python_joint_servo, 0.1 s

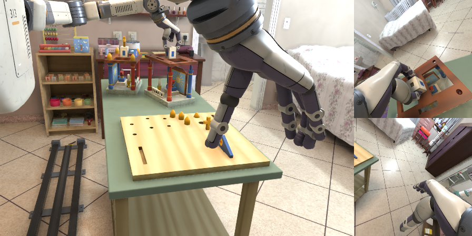R joints 5 110 -2 116 -89 51 -149, 484 -419 287, 0 0 -100, 100 0 0, 96, tips 15 -12 123, 21 106 124, 4 106 125, -13 107 122, -28 104 102. L joints 82 70 -70 72 71 -66 21, 622 578 244, 1 0 -100, -94 -33 -1, 32, tips 15 -22 124, 24 -68 125, 6 -69 125, -10 -42 56, -22 -42 51. Torso joints 673. Base. Camera 294 -704 439, 26 89 -38, 96 -26 5
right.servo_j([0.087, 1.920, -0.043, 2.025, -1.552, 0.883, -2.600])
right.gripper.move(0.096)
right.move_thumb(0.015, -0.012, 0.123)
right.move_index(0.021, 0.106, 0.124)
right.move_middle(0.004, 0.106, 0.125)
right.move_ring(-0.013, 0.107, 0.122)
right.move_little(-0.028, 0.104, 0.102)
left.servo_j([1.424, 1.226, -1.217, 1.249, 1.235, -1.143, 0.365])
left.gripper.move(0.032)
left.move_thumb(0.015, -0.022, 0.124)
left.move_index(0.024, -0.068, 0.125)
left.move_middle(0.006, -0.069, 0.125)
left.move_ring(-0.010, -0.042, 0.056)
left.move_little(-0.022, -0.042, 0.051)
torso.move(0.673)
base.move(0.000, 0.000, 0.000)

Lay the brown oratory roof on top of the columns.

right.servo_j([0.088, 1.920, -0.045, 2.025, -1.552, 0.884, -2.600])
left.servo_j([1.421, 1.225, -1.215, 1.240, 1.245, -1.145, 0.358])
left.gripper.move(0.017)
left.move_thumb(0.016, -0.039, 0.120)
left.move_index(0.023, -0.059, 0.123)
left.move_middle(0.006, -0.060, 0.122)
